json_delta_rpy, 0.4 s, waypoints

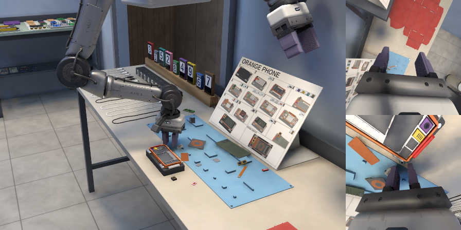R 178 -144 26, 0 0 -100, -85 -52 0, 22. L 624 -116 442, 56 0 -83, -1 -100 -1, 63. Base. Camera 1060 -900 645, -69 60 -41, 66 75 0

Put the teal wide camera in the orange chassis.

{"right": {"position": {"x": -0.3, "y": -0.7, "z": -12.6}}, "left": {"position": {"x": 0.1, "y": -0.2, "z": 0.1}, "rotation": {"roll": -0.2, "pitch": 0.2, "yaw": 0.2}}, "base": {"forward": 0.5, "left": -0.1, "turn_left": 0.0}}
